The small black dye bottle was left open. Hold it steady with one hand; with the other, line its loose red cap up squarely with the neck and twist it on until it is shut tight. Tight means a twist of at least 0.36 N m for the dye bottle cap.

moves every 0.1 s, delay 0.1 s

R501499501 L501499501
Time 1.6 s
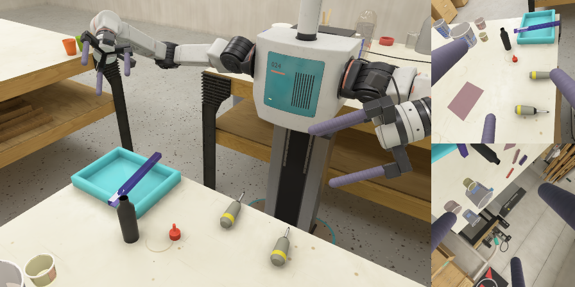C533 R422588465517534408598490514116e448615601 L549586375412546513518507598116e686583415

R503500497500500501500 L505497501
R507503491501500502500 L512494501500500500491
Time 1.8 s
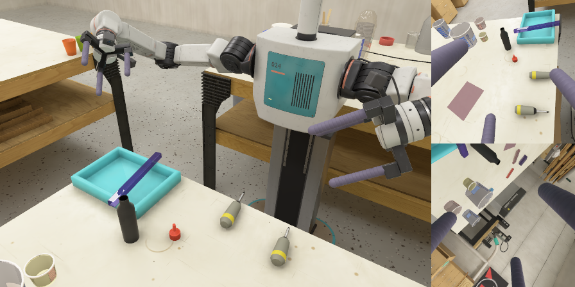C533 R422589465517534408598490514116e448615601 L549586375412546513518507598116e686583415

R514506483502500503500 L510499506500496499500
R520509474503499506500 L501509515501489498500
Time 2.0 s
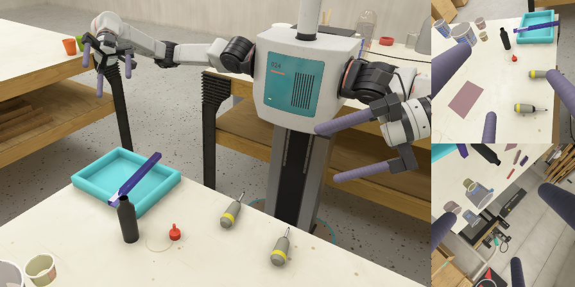C533 R424590462516536408599491514116e448614601 L551585375412546512517507598107e687584416

R524513467505498508495 L490516521501486498493
R526516463507498510500 L480520523501487499500
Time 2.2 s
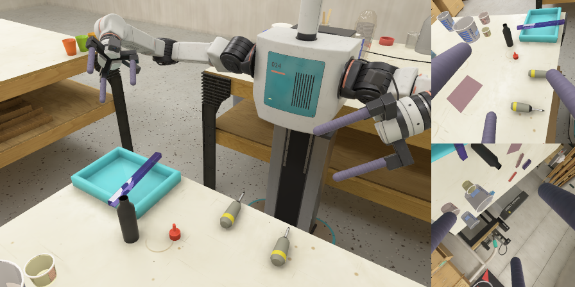C533 R428592456516539409599496515116e446610599 L550588379412548504508506600102e690586418

R526517461508498512489 L474522523501489499494
R526518462508497512500 L473522521501491499500
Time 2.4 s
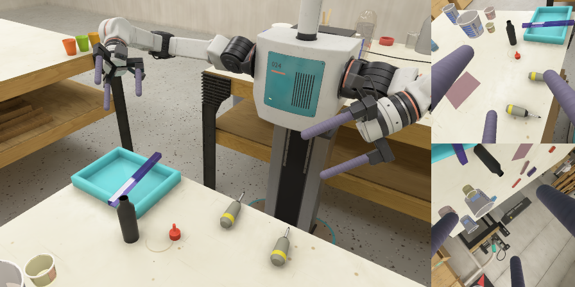C533 R434596447514546412599503517106e443602596 L545593384413549496499505600096e690587418

R525518465509497512492 L474521518501492499495
R525517467510496513500e489453463 L474521518501492499500
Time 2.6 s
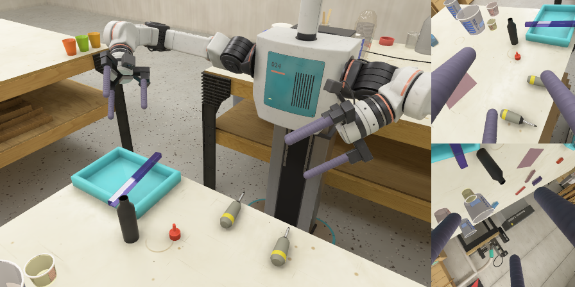C533 R440600439511553416597511520100e440591590 L539598388414550491492505600090e689585417

R524517468511494514500e489461456 L474520517501492499500
R523519469512493514489e490469450 L474520516501493499496e475483483
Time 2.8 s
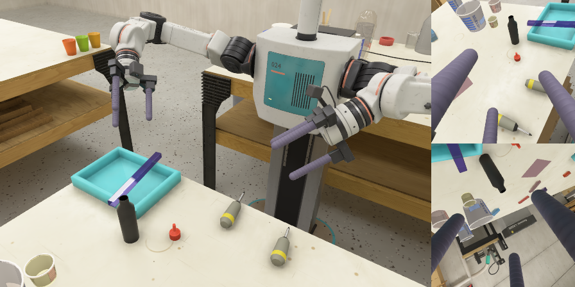C533 R445604431509560421595519525097e437581582 L533603392415551486486504599089e685581414

R522519469513492514500e492475445 L473520515501494500500e471487481
R523519470513492514500e494481442 L472520513501493500500e467486480
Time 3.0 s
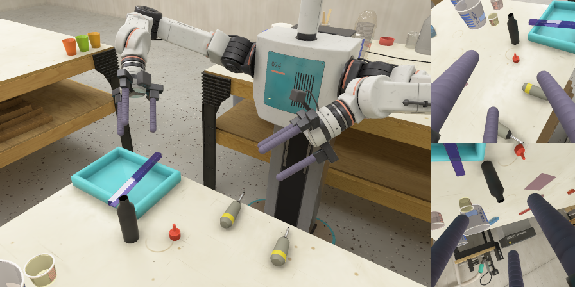C533 R450609424506568427591526532086e435573571 L526608395416551482481503598085e680577410

R523520471514490513489e497486439 L472520514501493500497
R522521472516488513500e500491435 L471521515501493500500
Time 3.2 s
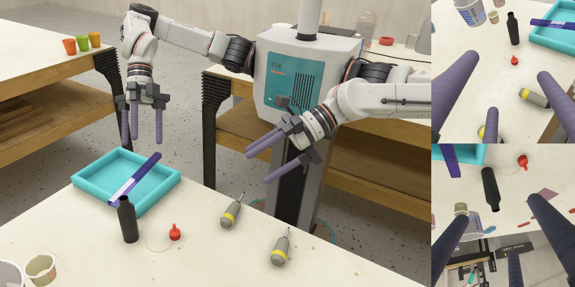C533 R455614417503576435585532542081e434569559 L520612398417552478476503597082e673574406

R521522473517487513489e504496432 L470521516501493499500
R521524474518486511500e508501432 L473521517501492499500
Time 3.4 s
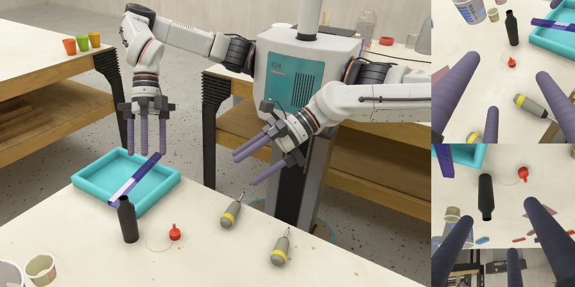C533 R460619411501584446577533554070e434567544 L513617401419553475471502596082e664571401

R520525476518485509500e512506433 L477521518501492500500
R519525478518484508495e516509435 L480521519501493500500
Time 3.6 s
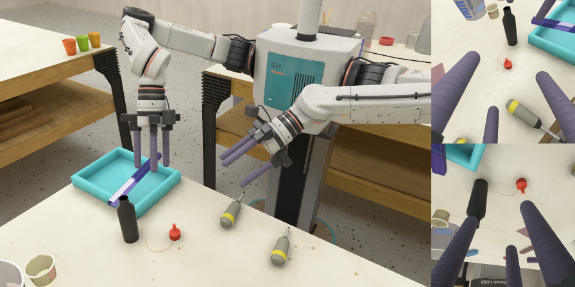C533 R464624405500591459568530567063e436567529 L507622405421554470466501594082e653569397

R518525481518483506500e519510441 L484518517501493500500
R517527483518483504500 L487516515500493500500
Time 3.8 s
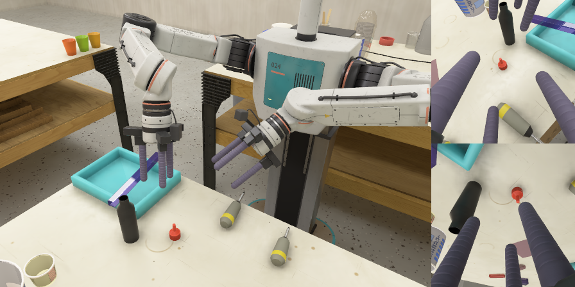C533 R468630400499596472557523579058e439568516 L503627408423554467461500592082e642568394

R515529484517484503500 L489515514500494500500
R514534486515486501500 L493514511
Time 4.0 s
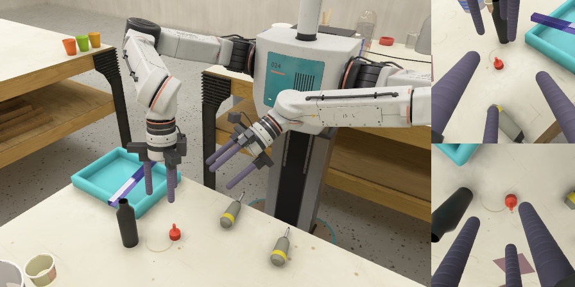C533 R472637396499599486546513588058e445570503 L500631411425554463456500590082e634568393

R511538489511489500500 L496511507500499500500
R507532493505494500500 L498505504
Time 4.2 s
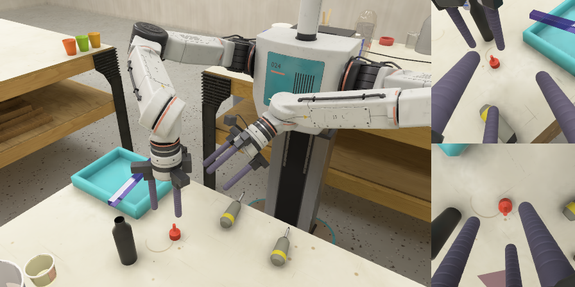C533 R474645393500600497537502593058e451571493 L498634413425554462454500589082e628568392

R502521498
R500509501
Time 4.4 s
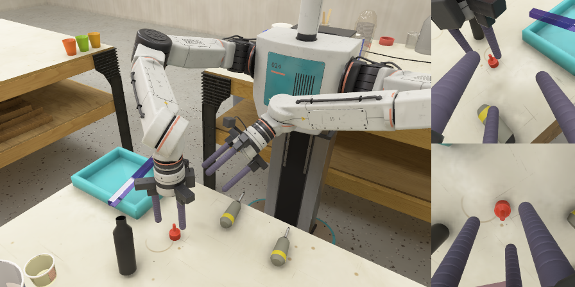C533 R476652391500600501533500594058e454574487 L498635414425554461454500589082e626569392

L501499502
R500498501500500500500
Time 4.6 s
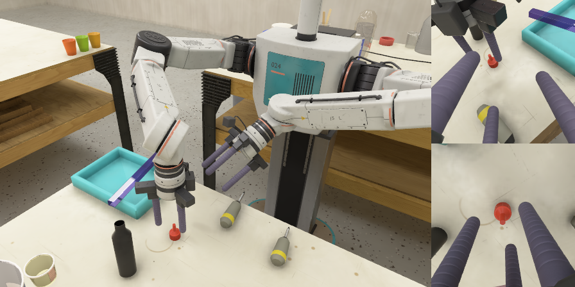C533 R476653392500600500533500594058e454576487 L498635414425554461454500589082e626569392

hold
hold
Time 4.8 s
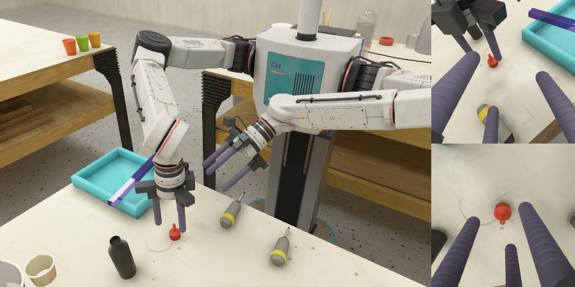C533 R476653392500600500533500594058e454576487 L498635414425554461454500589082e626569392

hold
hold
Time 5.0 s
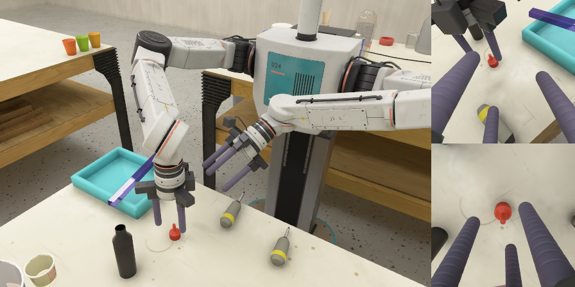C533 R476653391500600500533500594058e454576487 L498635414425554462454500589082e626569392

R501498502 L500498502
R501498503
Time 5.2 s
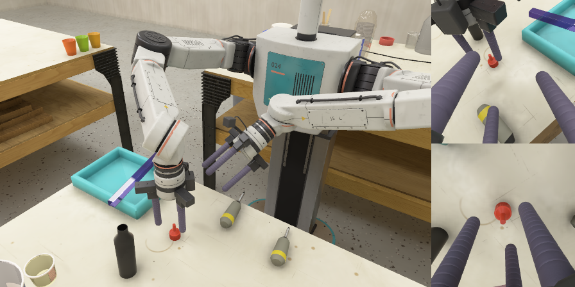C533 R476653392500600500533500594058e454576487 L498635414425554461454500589082e626569392

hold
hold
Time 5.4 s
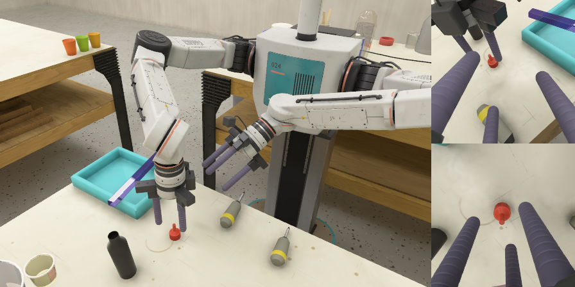C533 R476653392500600500533500594058e454576487 L498635414425554462454500589082e626569392

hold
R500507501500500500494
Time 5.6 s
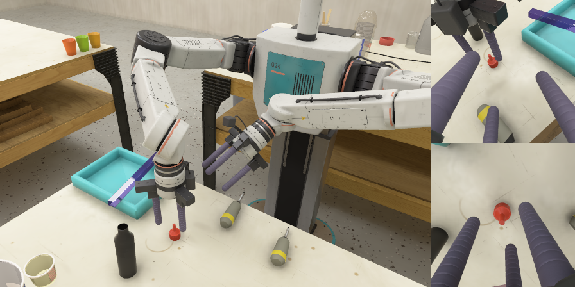C533 R476653392500600500533500594058e454576487 L498635414425554462454500589082e626569392

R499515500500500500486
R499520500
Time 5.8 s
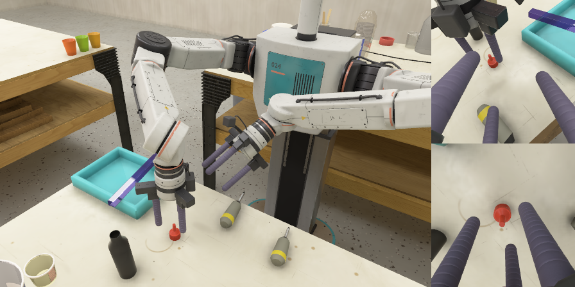C533 R476655392500600500533500594057e454576487 L498635414425554462454500589082e626569392

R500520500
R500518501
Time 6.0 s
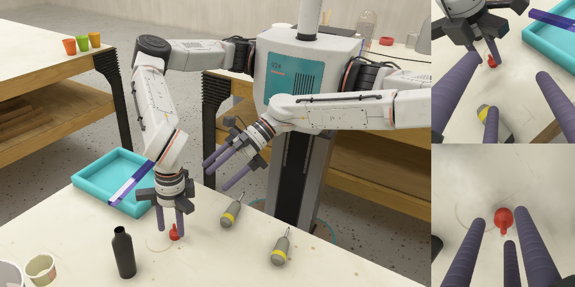C533 R475660392500600500533500594044e454579486 L498635414425554462454500589082e626569392

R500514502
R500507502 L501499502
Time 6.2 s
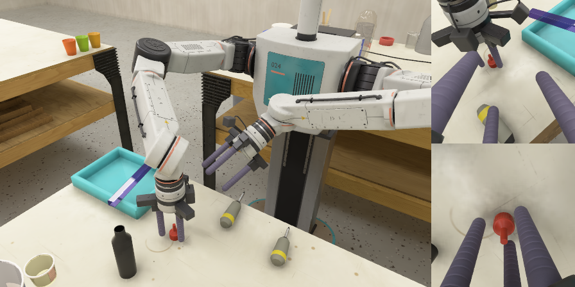C533 R475664392500600500533500594044e454581486 L498635414425554462454500589082e626569392

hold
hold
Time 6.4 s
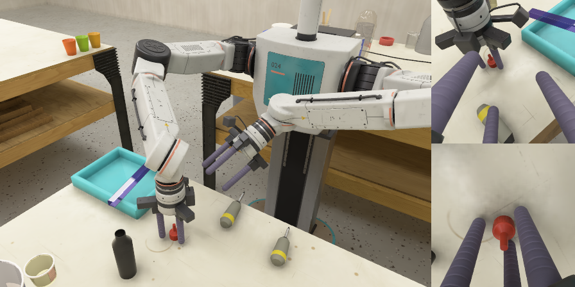C533 R475665392500600500533500594044e453582486 L498635414425554462454500589082e626569392

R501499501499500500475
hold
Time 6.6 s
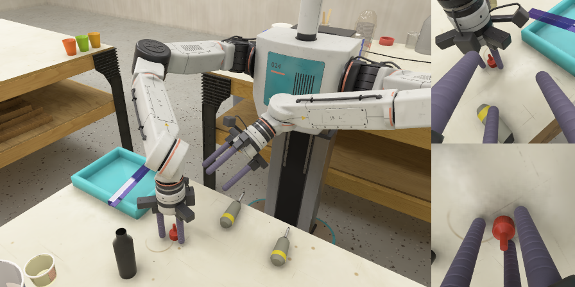C533 R475665392500600500533500594044e453582486 L498635414425554462454500589082e626569392

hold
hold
